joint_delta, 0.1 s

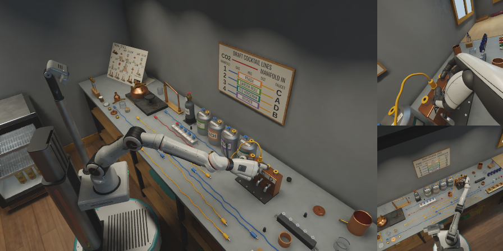R joints 24 43 68 78 23 -30, 937 -236 986, 68 52 -52, 63 -77 6, 17, tips 26 40 154, 24 95 156, 9 62 99, -15 59 85, -31 57 77. Torso joints 388. Base. Camera 412 -1141 2029, 13 78 -61, 98 -21 -6

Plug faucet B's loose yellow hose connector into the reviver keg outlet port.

R518460540448520539500t498500499i500499500m500500505r500499507l501499506 B500500500
